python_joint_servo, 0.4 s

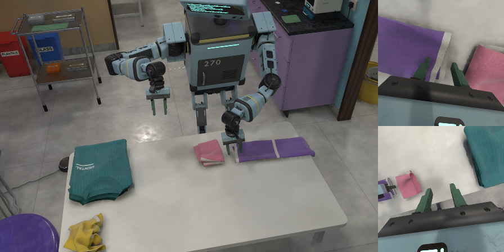R joints 86 78 -54 125 77 -90 51, 437 -386 1070, 37 -4 -93, -11 -99 0, 44. L joints 84 -4 -83 57 58 -87 57, 531 -29 821, 8 11 -99, -7 -99 -11, 51. Torso joints 468. Base. Camera 1839 -432 2172, -75 10 -65, 17 98 -5
right.servo_j([1.494, 1.362, -0.940, 2.190, 1.344, -1.572, 0.882])
right.gripper.move(0.044)
left.servo_j([1.462, -0.066, -1.441, 0.994, 1.007, -1.520, 0.991])
left.gripper.move(0.051)
torso.move(0.468)
base.move(0.000, 0.000, 0.000)

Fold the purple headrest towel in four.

right.servo_j([1.494, 1.363, -0.940, 2.191, 1.344, -1.571, 0.882])
left.servo_j([1.459, -0.065, -1.442, 0.992, 1.005, -1.517, 0.989])
